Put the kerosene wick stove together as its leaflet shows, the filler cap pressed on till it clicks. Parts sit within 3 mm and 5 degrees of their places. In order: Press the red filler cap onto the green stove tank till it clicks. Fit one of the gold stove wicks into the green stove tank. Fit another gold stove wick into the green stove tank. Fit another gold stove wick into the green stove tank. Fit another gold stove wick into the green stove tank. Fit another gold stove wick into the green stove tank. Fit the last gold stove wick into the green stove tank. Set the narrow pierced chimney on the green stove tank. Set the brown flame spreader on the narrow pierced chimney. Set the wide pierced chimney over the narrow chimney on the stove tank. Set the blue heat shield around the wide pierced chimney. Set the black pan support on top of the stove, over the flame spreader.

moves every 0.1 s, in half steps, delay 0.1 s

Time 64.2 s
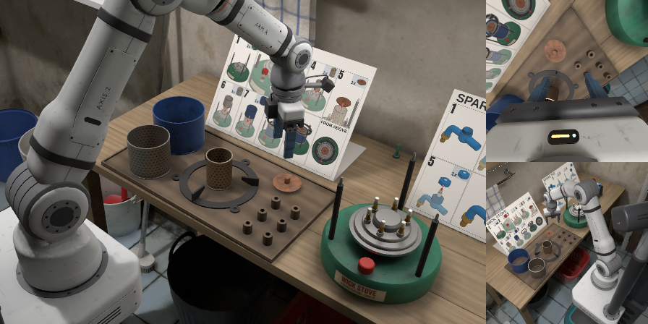C537 R527679510500600499524499403072e467568463

R393508532
R391510530500500500503
R395520529
R406530527
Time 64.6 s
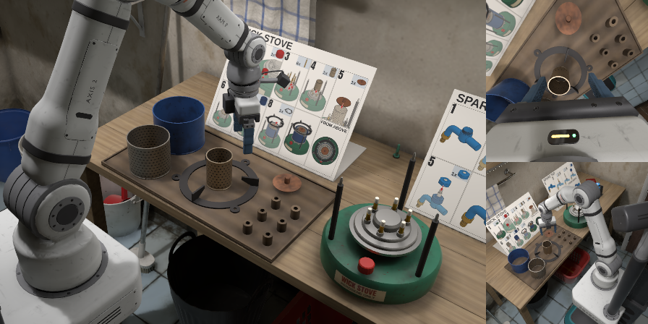C537 R504681517501600499524499403084e456564464

R438538517
R471540509
R491526502
R498510499
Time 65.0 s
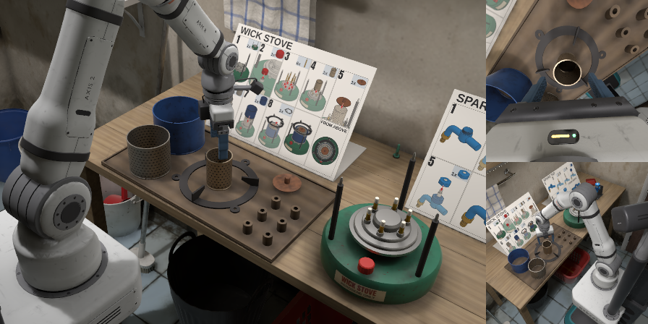C537 R493689520501600499524499403084e452564468

hold
hold
hold
hold
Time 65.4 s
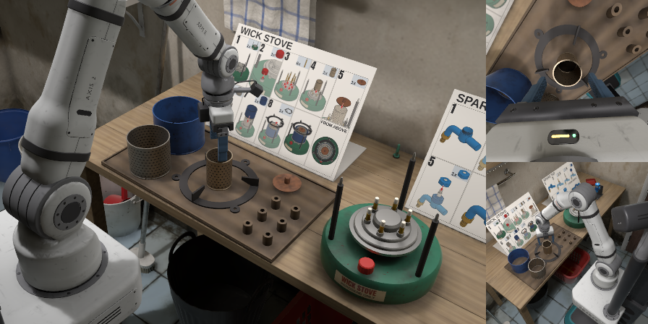C537 R492690520501600499524499403084e453564468

R504518501501498502500
R508538500
R508548500
R502544501
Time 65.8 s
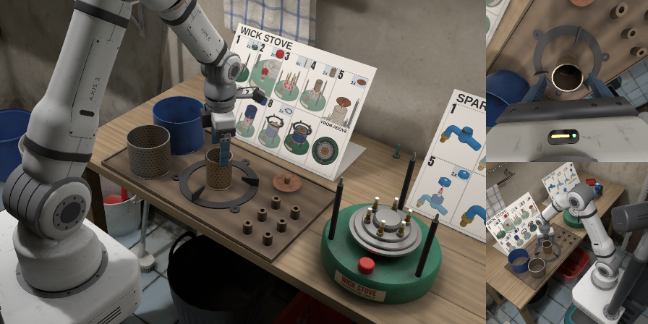C537 R494695520499600500525500403084e455566470

R498534499
R500524500
R500514500
R500504500
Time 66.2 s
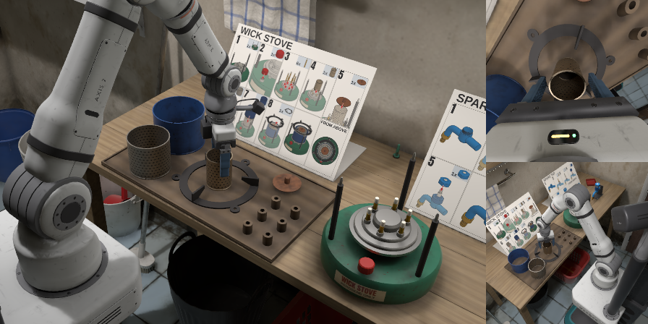C537 R494701520499600500525500403084e458569474

hold
R500498500500500500460
R500500500500500500460
R500500500500500500460
R500500500500500500460
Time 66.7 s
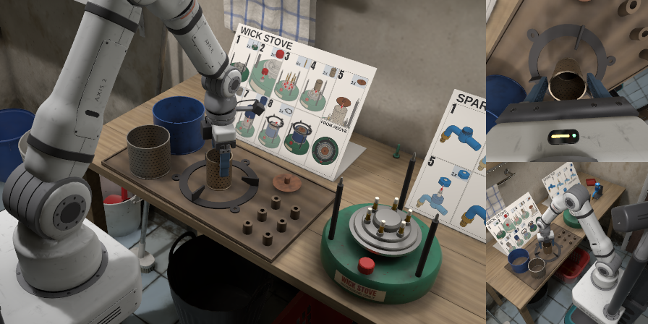C537 R494702520500600500525500403073e458569475

R500500500500500500460
R500500500500500500490
R500500500502500501490
R500500500502500501490
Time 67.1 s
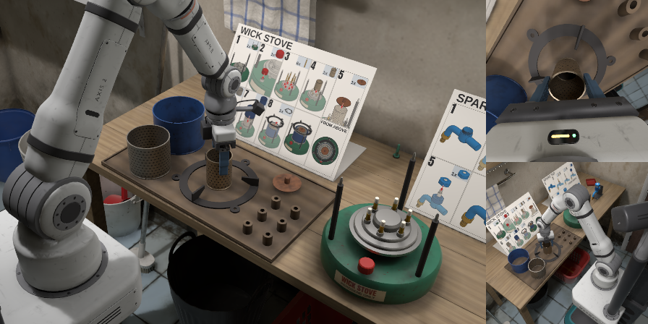C537 R493702520500600500525500403064e458569475

hold
hold
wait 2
R500486500
R502468499
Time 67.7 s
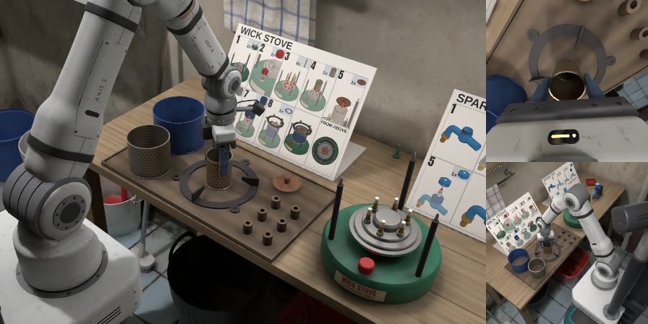C537 R493701520499600500525500403064e459569474

R516440494
R534422490
R564424484
R588438477
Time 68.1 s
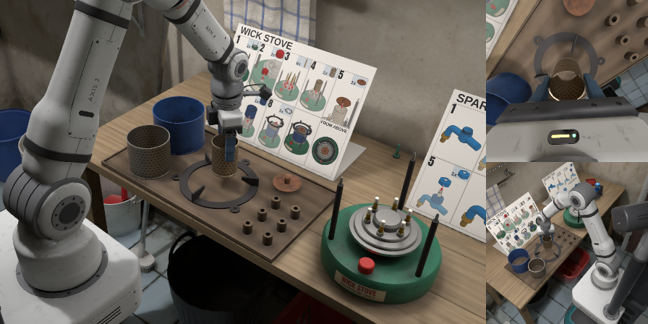C537 R498688519499600501525501403064e456565468

R604454473498500499500
R608464472
R609470470
R607470468
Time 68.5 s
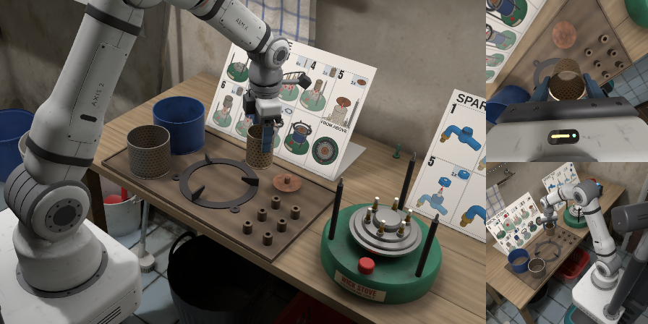C537 R520679514499600500525500403064e462566464

R605468461
R601468454
R597468445
R593468437
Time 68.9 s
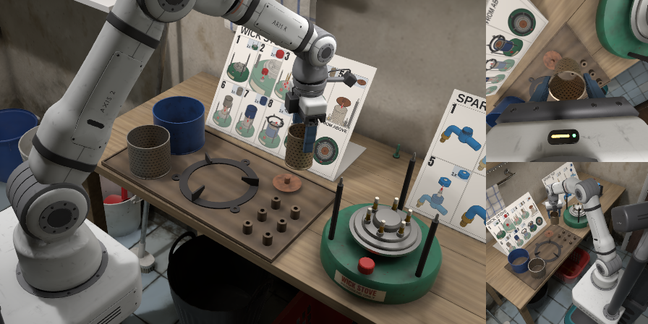C537 R542673505499600500525501403064e472570461

R584468429
R578468421
R572468413
R569468410
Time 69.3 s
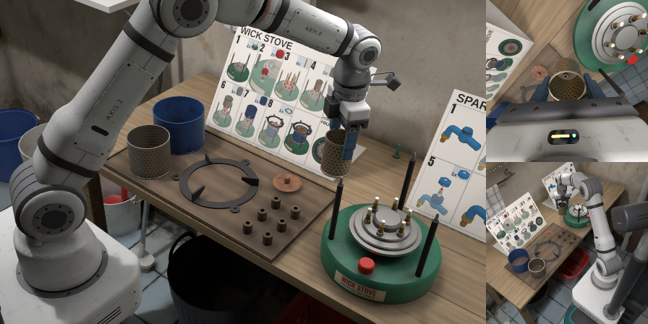C537 R560666490499600501525501403064e480573456

R565470407
R563472407
R563480409
R557492416
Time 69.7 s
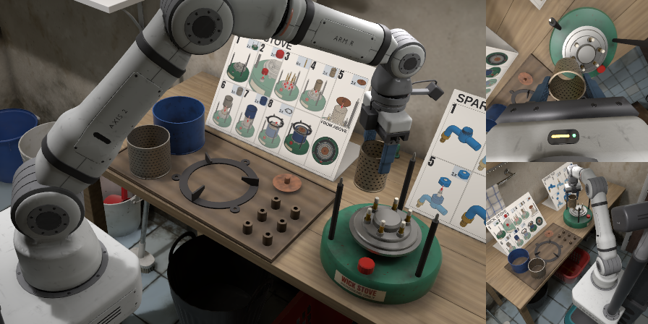C537 R574660471499600501525501403064e486576448

R540514442
R520532472
R506526493
R501510498
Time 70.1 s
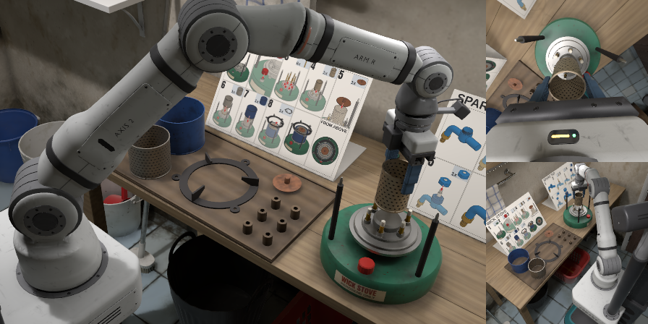C537 R581664461499600500525501403064e493581443

hold
hold
hold
hold
R502506501
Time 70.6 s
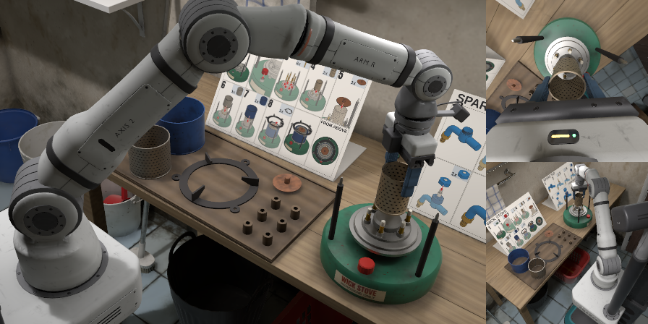C537 R581664460499600500525501403064e493581443

R502516501
R502530501498500499500
R500538500
R500534500
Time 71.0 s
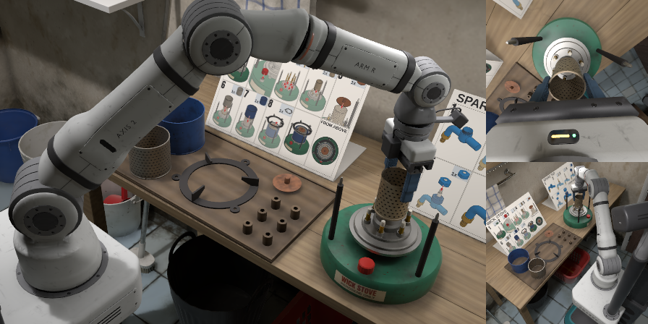C537 R582669461499600500525500403064e494582443

R500524500
R500516500
R500514500
R500516500
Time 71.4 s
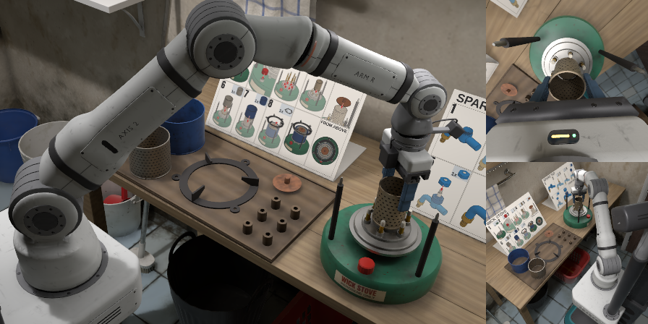C537 R582674461500600500525500403064e495583444

R500516500
hold
hold
hold
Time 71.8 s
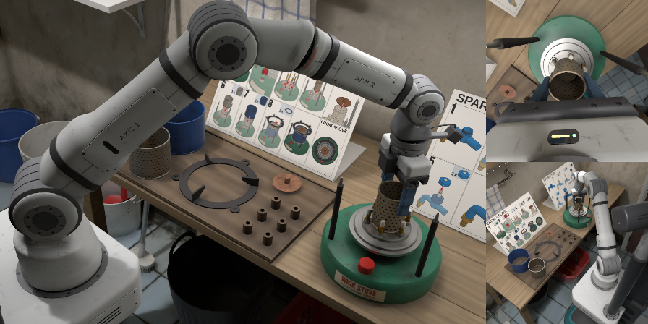C537 R582676461500600500525500403064e496584444

R498500499500500500516
hold
hold
hold
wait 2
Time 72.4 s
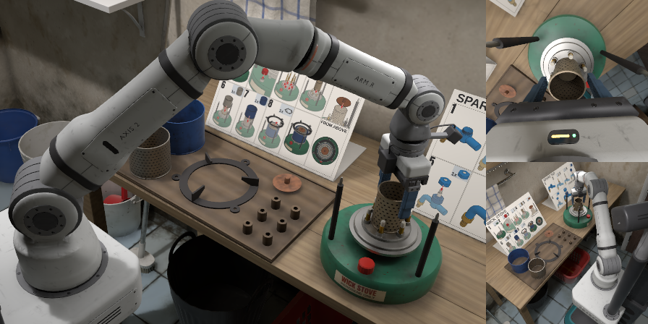C537 R581677461499600500525500403080e496584444

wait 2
R500488500
R500476500
R500462500
R499452504
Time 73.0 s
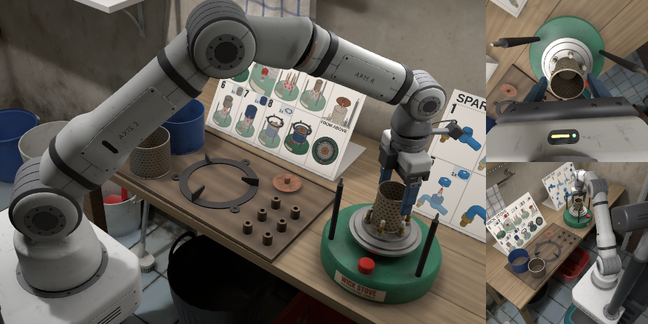C537 R581673461499600500525500403080e496584444

R497440520
R491438543
R487462573
R483496597500500500490
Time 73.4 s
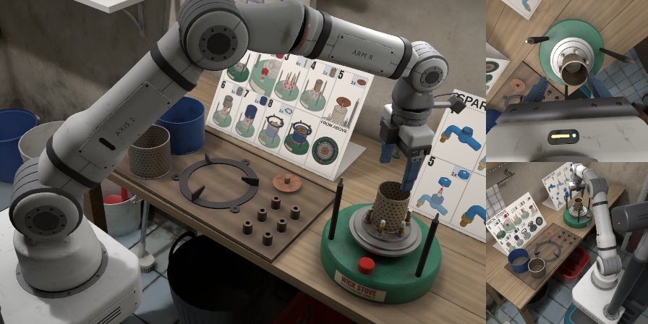C537 R580661467500600500525500403080e493581445

R483520605
R479528604502500501481
R472532600
R463534596500500500490
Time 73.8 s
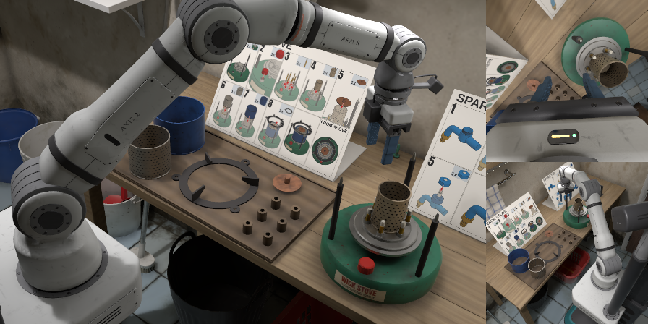C537 R576666488500600500525500403061e492583455

R448534588
R434536578501500498490
R419534564502500499500
R410534553502500501490
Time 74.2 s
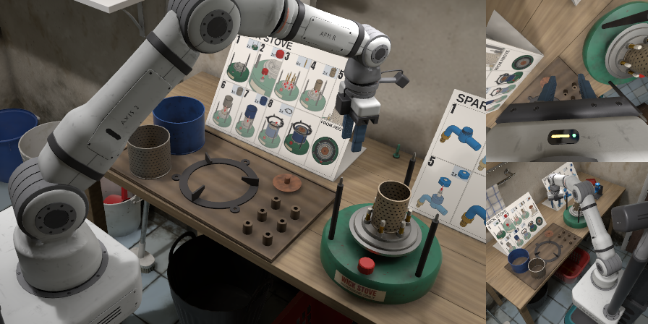C537 R564673506500600499525499403042e488583463

R410540545
R413548542500500500496
R420562537
R430574531
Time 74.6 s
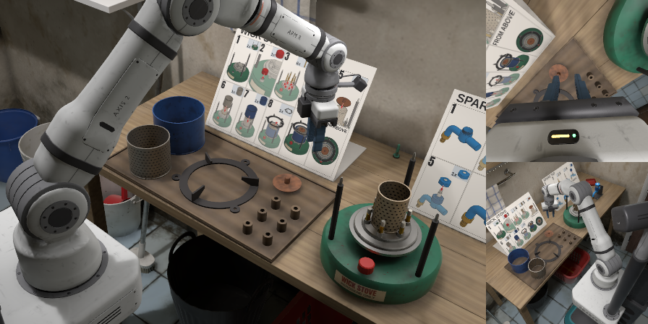C537 R546682515501600500525499403030e480578468

R449586522
R467588516
R483574508
R493554502
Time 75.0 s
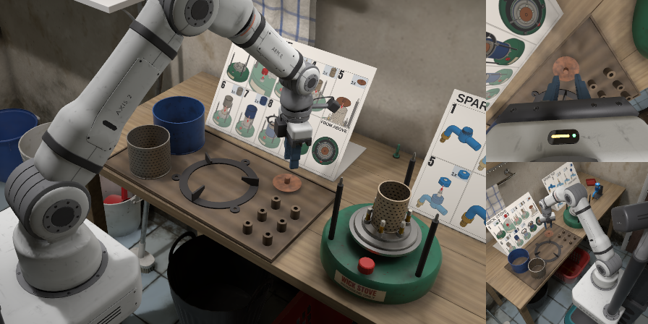C537 R536700520500600499525499403030e479581474

R498526499
R500508500
hold
hold
R500512500
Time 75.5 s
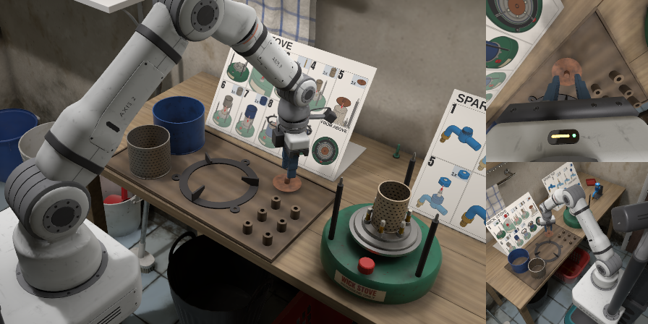C537 R535705520500600500525499403030e481584476

R499526502502500501500
R499534502
R500532500
R500522500
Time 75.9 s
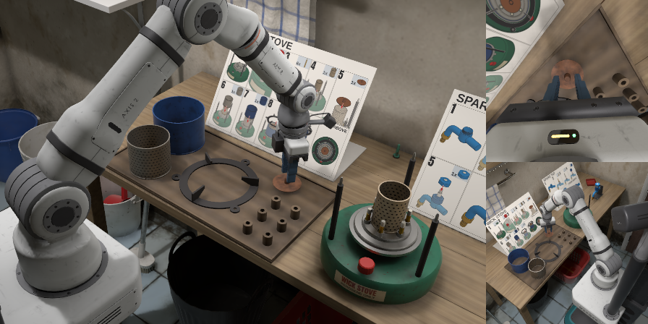C537 R535710520500600500525500403030e483586477

R500514500
hold
hold
R501500498500500500470
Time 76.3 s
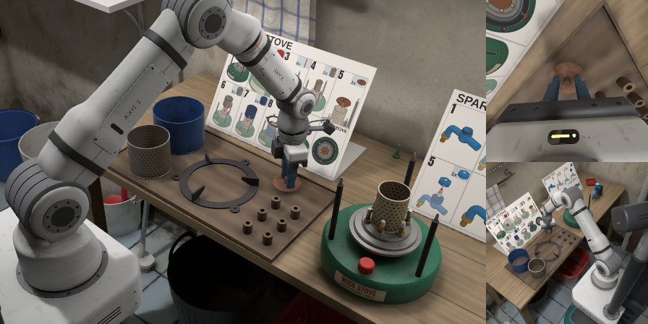C537 R536713520500600500525500403030e484588478

hold
hold
hold
hold
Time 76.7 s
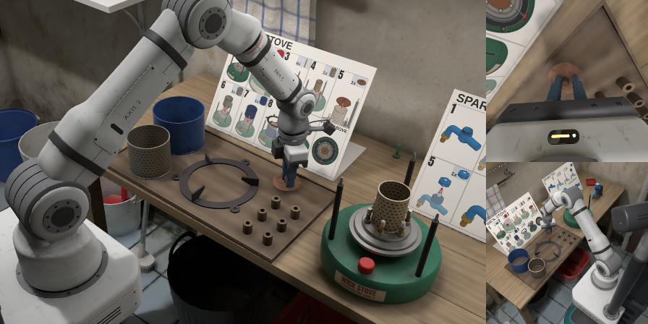C537 R536713520500600500525500403016e484588478

hold
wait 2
R498488499
R500472500
R502440499
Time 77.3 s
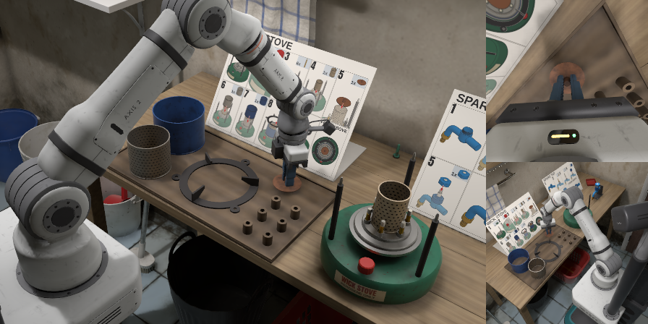C537 R536713520500600500525500403013e484588478

R510416494
R524400488
R538398481
R554406475
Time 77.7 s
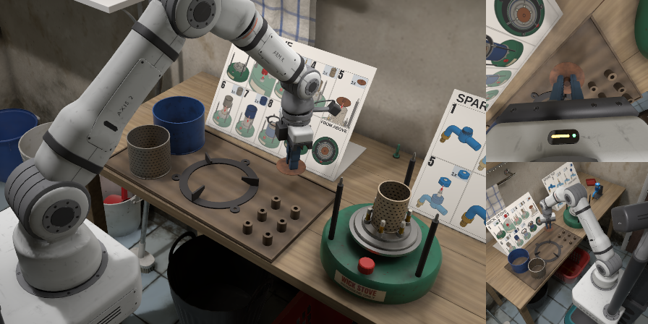C537 R538697519500600501525500403013e480581473

R566418469
R580434463
R590446457
R591454451
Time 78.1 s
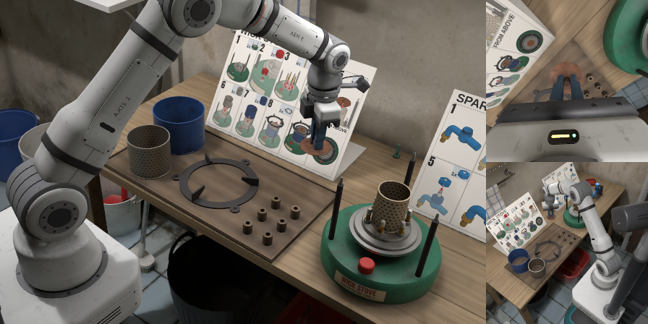C537 R551679513500600501525501403013e481579467

R589460444
R576462431
R563462417
R547458407
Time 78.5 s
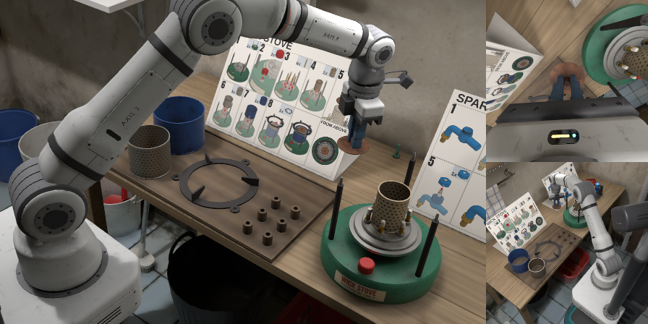C537 R570671501500600501525501403013e490584462

R534460399
R525462397
R519466395
R517476395
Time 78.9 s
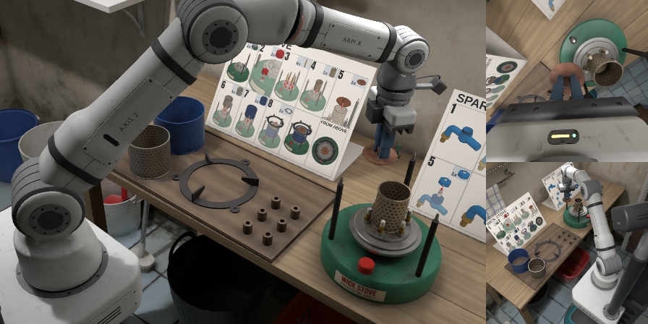C537 R578662481500600501525501403013e492582452

R515490403
R509512434
R504528468498500499500
R502524492
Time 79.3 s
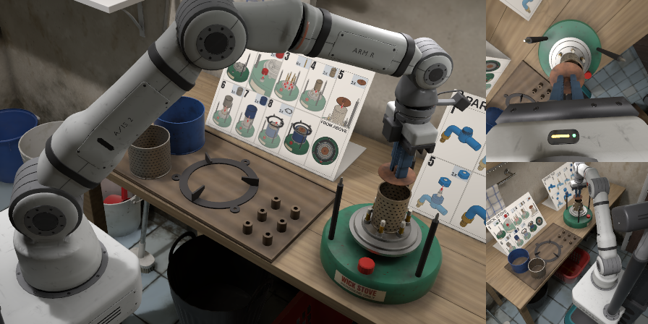C537 R581660462500600501525501403013e492580443

R501510498
hold
hold
R500506500
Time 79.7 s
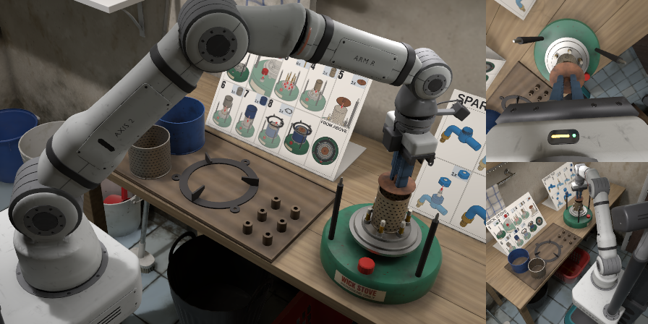C537 R581664460500600500525500403013e493581443

R500512500
R500516500
R500514500
R500514500
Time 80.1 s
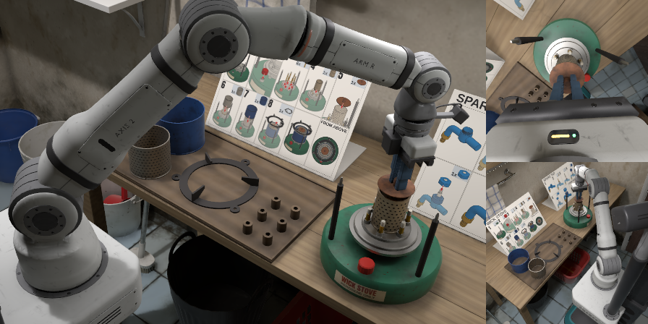C537 R581666460500600500525500403013e493581443

R500512500
R500508500
hold
hold
